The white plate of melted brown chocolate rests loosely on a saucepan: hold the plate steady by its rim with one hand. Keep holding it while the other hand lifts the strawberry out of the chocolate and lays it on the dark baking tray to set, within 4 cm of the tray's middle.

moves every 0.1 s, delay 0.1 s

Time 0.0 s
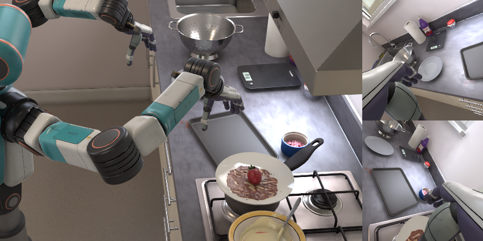C536 R530742586500600500563500578093t515490622i521603619m504605623r487605619l472601598e469707501 L475743670500600500437500422093t515510622i521397619m504395623r487394619l472398598e387713689

hold
R500499500 L500499500
Re500502501 Le500501500
Re500505501 Le500503499
R499499499e499507501 L499499500e501505499
R499498499e499509502 L499498499e501506499
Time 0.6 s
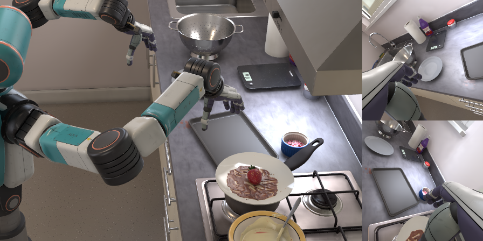C536 R531742586500600500563500578093t515490622i521603619m504605623r487605619l472601598e469709502 L475743671500600500437500422093t515510622i521397619m504395623r487394619l472398598e387714689

Re500510503 Le502507498
Re500511504 Le502508498
Re500512504 Le502509498
Re500513505 Le502509498
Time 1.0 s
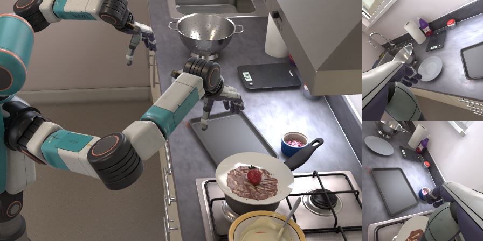C536 R530741586500600500563500578093t515490622i521603619m504605623r487605619l472601598e469714503 L475742670500600500437500422093t515510622i521397619m504395623r487394619l472398598e388718688

Re499513505 Le503510498
Re499512506 Le503511498
Re499512506 Le503510497
Re499512506 Le503510497
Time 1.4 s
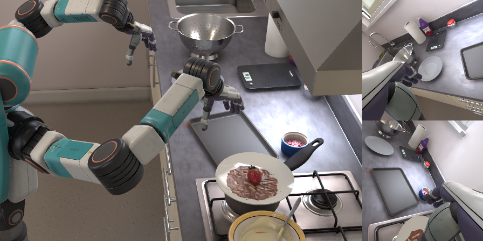C536 R530741586500600500563500578093t515490622i521603619m504605623r487605619l472601598e469720506 L475742671500600500437500422093t515510622i521397619m504395623r487394619l472398598e389723687

Re499511506 Le503510497
Re499510506 Le503509498
R500500500e500509505 L500500500e502508498
Re500507504 Le502507498
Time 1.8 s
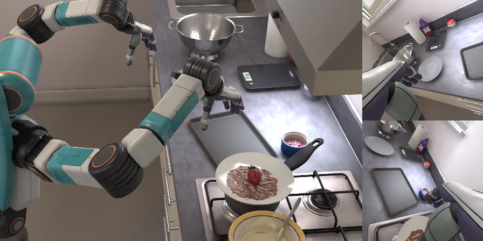C536 R531741586500600500563500578093t515490622i521603619m504605623r487605619l472601598e469724508 L475742670500600500437500422093t515510622i521397619m504395623r487394619l472398598e391727686

Re499506503 Le502505499
R499500500 L499501500
Re500502501 Le500502500
hold
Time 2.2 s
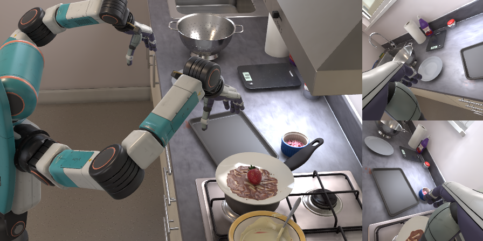C536 R530741586500600500563500578093t515490622i521603619m504605623r487605619l472601598e469726509 L475743671500600500437500422093t515510622i521397619m504395623r487394619l472398598e391728685

R500501500 L500500500
hold
hold
hold
R506497501501503500500t500503500i500497501m500497500r500497500l500498501 L505506496500501498500t500497500i500503501m500503500r500504500l500502501e499499500
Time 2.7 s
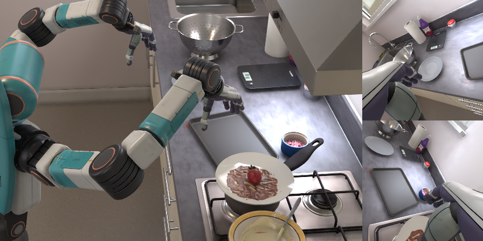C536 R530741586500600500563500578093t515490622i521603619m504605623r487605619l472601598e469726509 L475743671500600500437500422093t515510622i521397619m504395623r487394619l472398598e391728685

R513495502501506500500t500507500i500494502m500493500r500493500l500495503 L511512491501502496500t500493500i500506502m500507500r500507500l500505503e499498499
R517493502502510500500t500510500i500491503m500490500r500490500l500493504 L519517486503504492500t500490500i500509503m500510500r500510500l500507504e502503500
R520492503503514500500t500504501i500498501m500499500r500495500l500496502 L527520480504505489500t500489500i500510503m500511500r500510500l500506503
R523492503503517500500t501521500i500490502m500494500r500495500l501496502 L532521474505505487500t500489500i500511502m500511500r500511500l501507503
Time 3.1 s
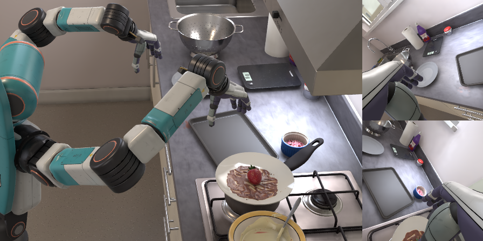C536 R538739587500600503574498568083t515499622i521596621m504597623r488596620l472595602e469722513 L483750664511599503434510426080t515500622i521405622m504405623r488405620l472405602e393730685

R525493503503518500500t500501500i500499501m500498500r500499500l501500500 L535522469506505485500t500489500i500511501m500511500r500511500l501508503
R525494503503519500500t500501499i500497501m500495500r500497500l500498501 L535522466507506484500t500490500i500511501m500512500r500511500l501509503e518510490
R525495503503519499500 L534520465507506484500t500492500i500510500m500512500r500511500l500509503e515501486
R526497503503518499500 L531518465508507484500t500494500i500511500m500512500r500511500l500509502e516499483
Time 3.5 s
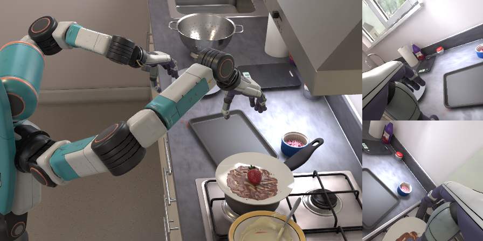C536 R549736588501600507590496544076t515503622i521593622m504594623r488594620l472594603e469715521 L499759650534593510432532434055t515488622i521419623m504419623r488418620l473415605e401733680

R526499503504518499500 L529516465509509485500t500495500i500510500m500507500r500511500l500508502e517504484
R526501503504519500500 L527515467508510487500t500495500i500505500m500505500r500505500l500509502
R525502503503519500500 L524513469507512488500t500493500i500504500m500504500r500504500e517519492
R525505503503518499500 L520511470507513488500t500496500i500501500m500501500l500503500
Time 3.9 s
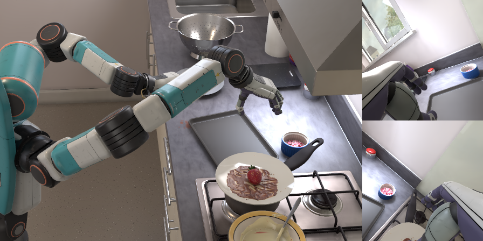C536 R561737589504599512598494517076t515502622i521593622m504593623r488594620l472593603e471710530 L511765635555583513432553449039t515482622i521427623m504427623r488427620l472425608e408738673

R524508503503518499500e510499519 L517510471507514489500t500492498i500508499m500504499l500501500
R523512502503519500500e511503519 L515510473506515490500t500500499i500501500m500501500
R522514501503519500500e511504518 L513509475505516491500t500498500e507528504
R519515502503518499500e511505516 L510507477505516491500t501489498i500503499m500502499e506530506
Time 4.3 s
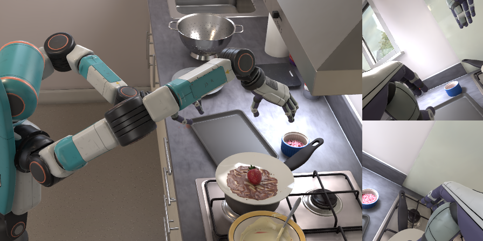C536 R572741590508599514599494488076t515502622i521593622m504593623r488594620l472593603e476711539 L518769622569572506432567470033t515478621i521431623m504429623r488429620l472426608e412746672

R518518502504518499500 L508506477504516491500t502476493i499512498m500506498e503524505
R517520501504518500500 L507506476504517491500t500500501i500498500m500499500e502523505
R516520502503519500500e512506517 L506506478504517492500e502524505
R515521502503519500500e513508517 L504506479503516492500e501523504
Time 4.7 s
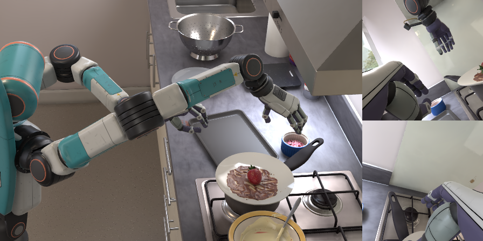C536 R579750591513598517592495461076t515502622i521593622m504593623r488594620l472593603e481713546 L522771611578562492437577491023t516470621i521432622m504430622r488429620l472426608e413757674

R515523501503519500500e511508521 L502507478502516492500e501523503
R513522502503518500500e512511520 L501506478502517492500e500525503
R512522504503518500500e513514519 L500505479503517491500e501528502
R511522503503517500500 L499505479502516491500
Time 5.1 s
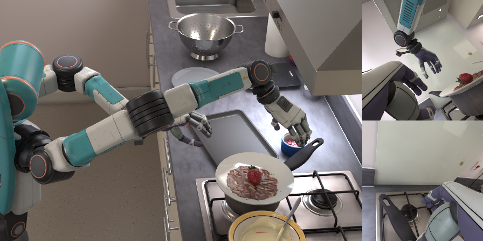C536 R586760592518597517577497436076t515502622i521593622m504593623r488594620l472593603e487718555 L522774601581553474447585509031t515475622i521429623m504429623r488429620l472426608e414767675

R509521503503516499500 L499506480501514492500
R507520503502513499500 L500506483501512494500
R506519503502511500500e510515513 L502506485501510495500
R505517502501507500500e509514508 L504506487501507496500
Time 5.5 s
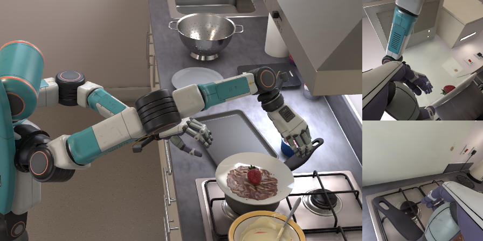C536 R590769593522596517562500422076t515502622i521593622m504593623r488594620l472593603e492723563 L522777592579546460458589519032t515475622i521429623m504429623r488429620l472426608e415781672

R504514501501504500500 L505506491501504497500
R501505501 L502501494500502498500
L500500499
L499500501
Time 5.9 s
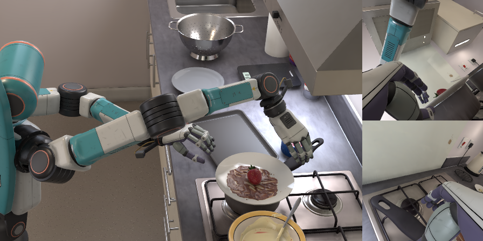C536 R591773593522596517559500419076t515502622i521593622m504593623r488594620l472593603e493725564 L523778589579544457462590521032t515475622i521429623m504429623r488429620l472426608e416787669

hold
hold
hold
R499499499
R499499498 L499498499
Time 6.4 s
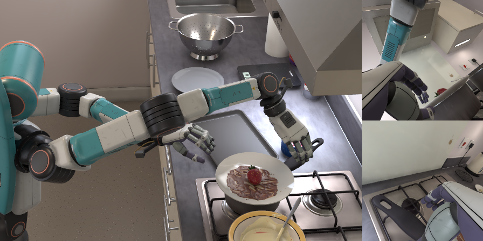C536 R591773593522596517559500419076t515502622i521593622m504593623r488594620l472593603e493725564 L523778590579544457462590521032t515475622i521429623m504429623r488429620l472426608e415787669

hold
hold
hold
R501506501t500502500i500497501m500497500r500497500l500497501
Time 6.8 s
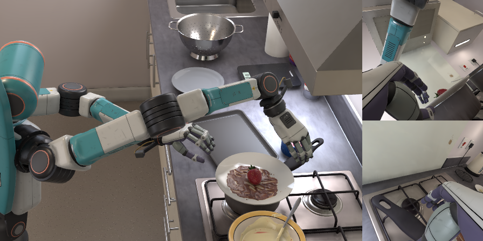C536 R591773593522596517559500419076t515502622i521593622m504593623r488594620l472593603e493725564 L523778590579544457462590521032t515475622i521429623m504429623r488429620l472426608e415787670

R503514503t500506500i500493501m500493500r500494500l501494502
R505521504499500500500t500509500i500492501m500490500r500491500l501492503
R506524504t500509500i500495500m500495500r500496500
R504520503t500502500i500496500m500495500r500496500l500499500
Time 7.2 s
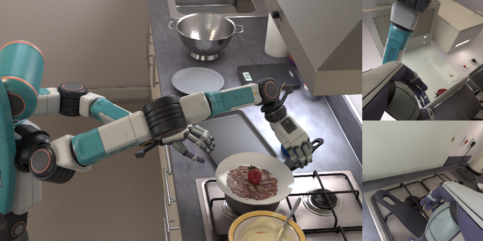C536 R593782595522596516559500419060t515510622i521585623m504585623r488586620l473586605e495729566 L523778590579544457462590521032t515475622i521429623m504429623r488429620l472426608e416787670

R502512501t500499500r500497500l500499500
R501505500t500499500i500498500 L499499499
Rt500502500
Rt500506499i500495500m500498499
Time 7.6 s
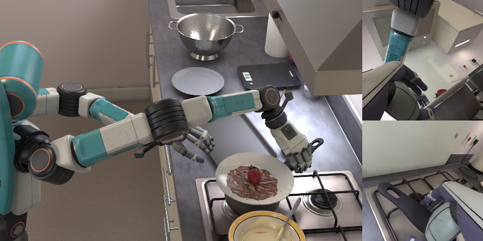C536 R594785595522596516559500419057t515510622i521583623m504583623r488583620l473584605e496731567 L523778590579544457462590521032t515475622i521429623m504429623r488429620l472426608e415787669

Rt500501500i500499500m500500499l500504499
Rt500501500i500501500m500501500l500500501
Rm500501500
hold
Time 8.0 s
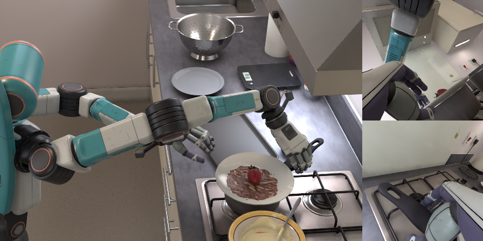C536 R594785595522596516559500419055t515513622i521582623m504583623r488583620l472585605e496731567 L523778590579544457462590521032t515475622i521429623m504429623r488429620l472426608e415787669

R499499501
hold
hold
hold
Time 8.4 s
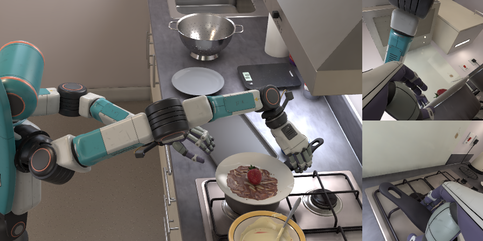C536 R594785595522596516559500419054t515513622i521583623m504582622r488583620l472584606e496731567 L523778590579544457462590521032t515475622i521429623m504429623r488429620l472426608e415787669

Rt500503500i500496500m500497500r500497500l500497501
Rt500505500i500494500m500496500r500495500l500495501
Rm500496500
Ri500495500m500496500r500495500l500496501
Ri500495500m500496500r500495500
Rt500501500i499500500m500496500r500495500l500497501
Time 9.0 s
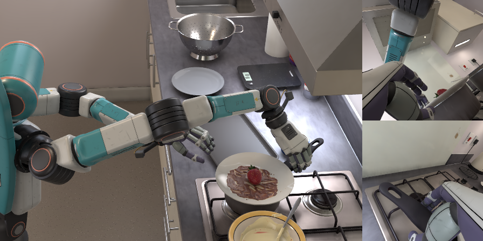C536 R594785595522596516559500419044t515518622i521577623m504577622r488577620l472579607e496731567 L523778590579544457462590521032t515475622i521429623m504429623r488429620l472426608e415787669

Rt500502500i500501500m500496500r500494500l500496501
Rt500503500m500496500r500494500l500495501
Rt500504500m500496500r500499500l500495500
Rt500505500m500496500l500496500
